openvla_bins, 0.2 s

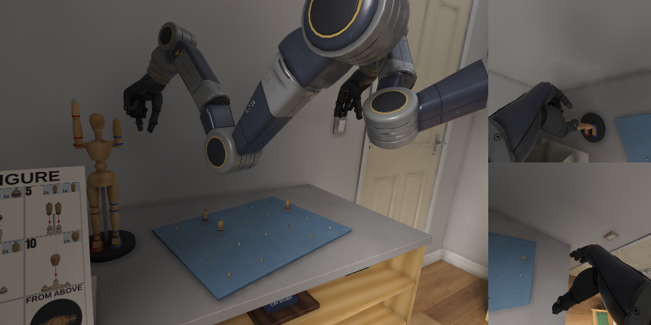R 322 -149 823, -4 97 22, -19 -22 96, 96, tips 15 -12 123, 21 106 124, 4 106 125, -13 107 122, -28 104 102. L -266 -97 713, -11 99 12, 84 16 -51, 14, tips 14 -27 124, 15 -67 125, 6 -44 74, -10 -40 66, -21 -39 59. Base. Camera 394, 4 -97 -22

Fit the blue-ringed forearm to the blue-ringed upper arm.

128 128 128 128 128 128 255 128 128 128 128 128 128 128 128 128 128 128 128 128 128 128 149 152 146 128 128 128 37 128 128 128 128 128 128 128 128 128 128 128 128 128 128 128 128 128 128
